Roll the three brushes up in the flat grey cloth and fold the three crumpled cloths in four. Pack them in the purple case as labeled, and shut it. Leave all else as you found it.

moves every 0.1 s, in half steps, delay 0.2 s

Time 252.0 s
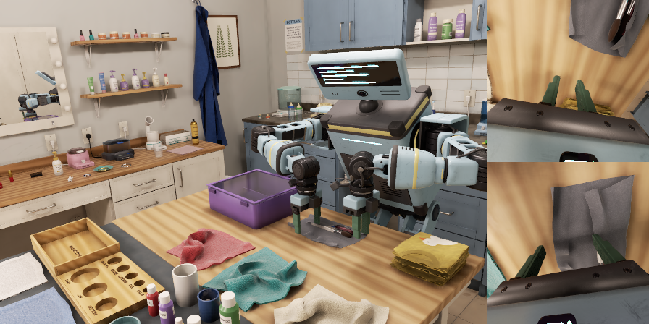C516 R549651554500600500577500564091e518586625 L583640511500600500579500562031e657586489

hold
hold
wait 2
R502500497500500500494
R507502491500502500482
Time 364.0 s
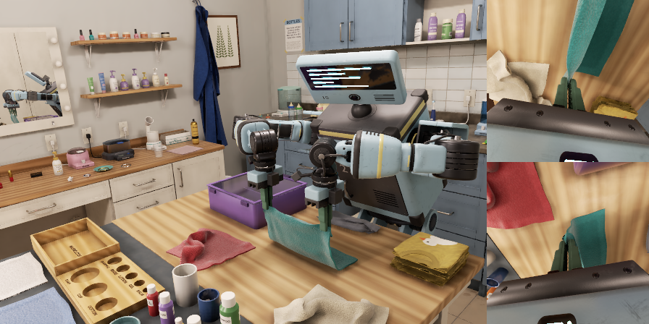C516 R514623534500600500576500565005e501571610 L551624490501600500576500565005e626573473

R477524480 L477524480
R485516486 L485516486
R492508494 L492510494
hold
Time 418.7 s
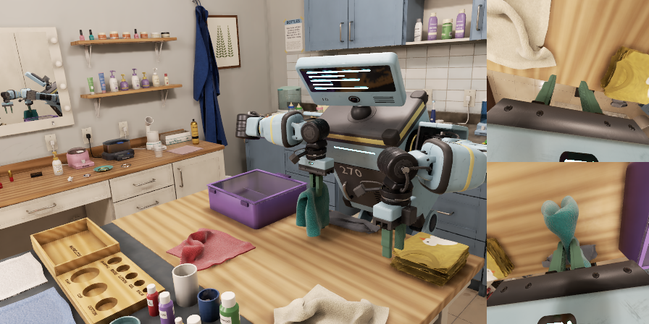C516 R557620549500600501436499577010e505568605 L586624456500600500577500564045e662578466

hold
hold
hold
hold
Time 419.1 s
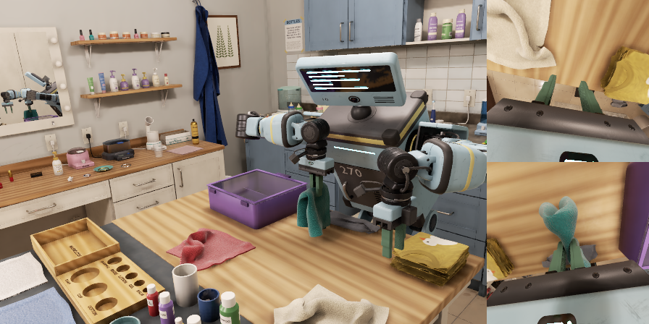C516 R557620549500600501436499577010e505568605 L586624456500600500577500564045e662578466

hold
hold
hold
hold
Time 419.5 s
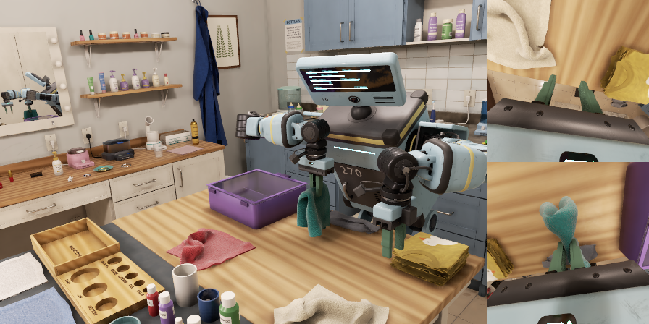C516 R557620549500600501436499577010e505569605 L586624456500600500577500564045e662578466

hold
hold
hold
hold
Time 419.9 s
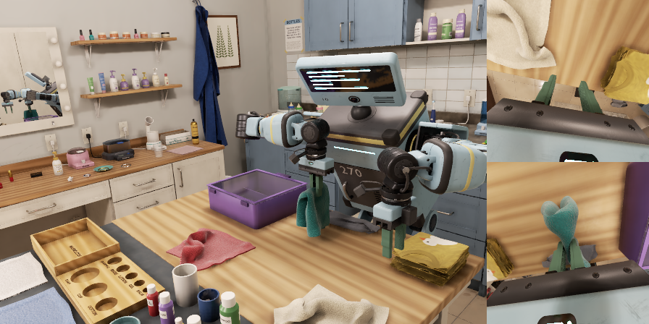C516 R557620549500600501436499577010e505569605 L586624456500600500577500564045e662578466

hold
hold
hold
hold
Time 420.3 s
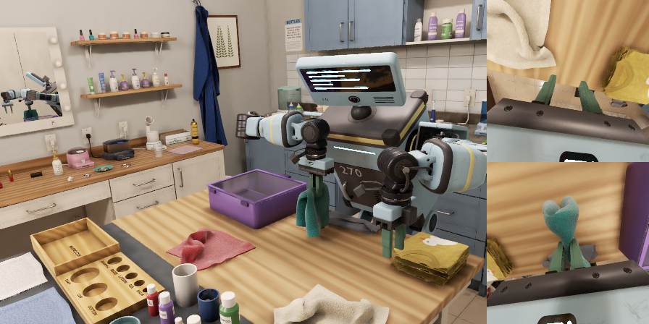C516 R557620549500600501436499577010e505569605 L586624456500600500577500564045e662578466

hold
hold
hold
hold
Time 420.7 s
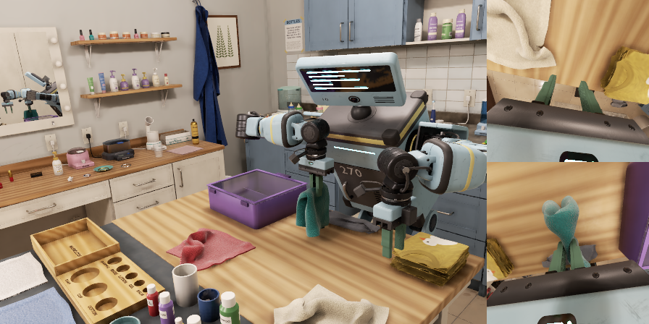C516 R557620549500600501436499577010e505569605 L586624456500600500577500564045e662578466

hold
hold
hold
hold
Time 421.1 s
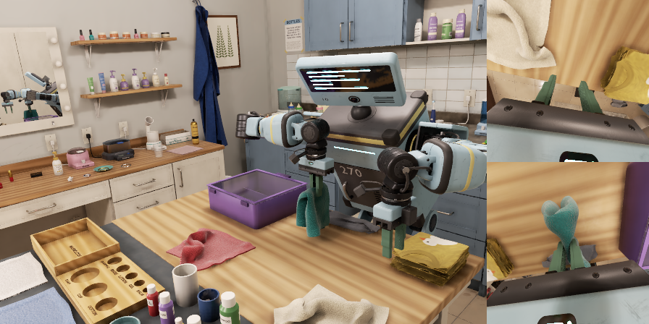C516 R557620549500600501436499577010e505569605 L586624456500600500577500564045e662578466

hold
hold
hold
hold
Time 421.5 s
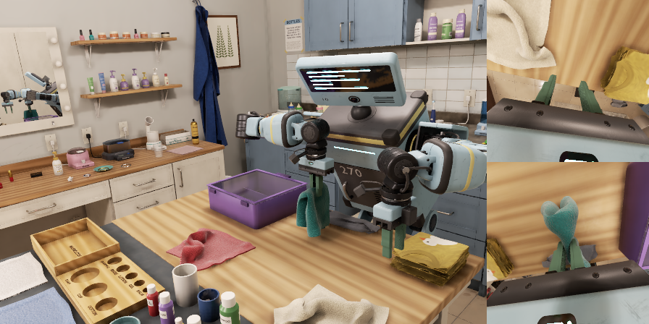C516 R557620549500600501436499577010e505569605 L586624456500600500577500564045e662578466

hold
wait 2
Re500508497
Re496524495
Re497534490
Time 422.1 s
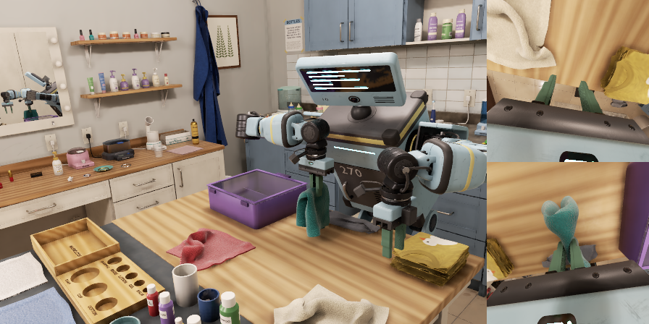C516 R557620549500600501436499577010e505569605 L586624456500600500577500564045e662578466

R496502505e494530498
R489502511e491512511
R480504523499498502500e485494529
R473506532
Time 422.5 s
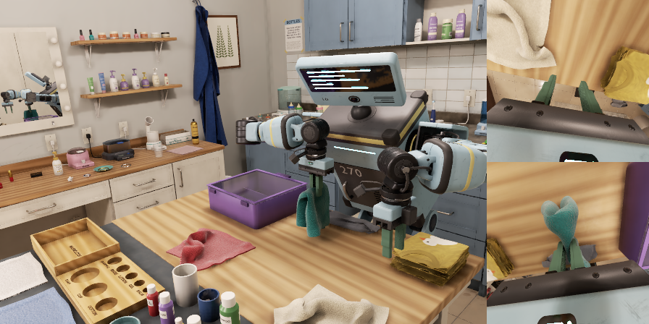C516 R557620550500600501436499577010e504574604 L586624456500600500577500564045e662578466

R474510528
R483518515505500504500
R498524499509500507500
R512530484510500510500
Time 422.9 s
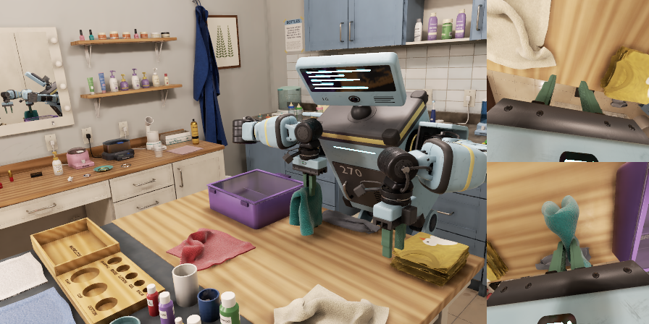C516 R552622555499600501435499576010e500575612 L586624456500600500577500564045e662578466

R522534474511500511500
R526534470511500511500
R527532468511500509500
R527530468511500509500
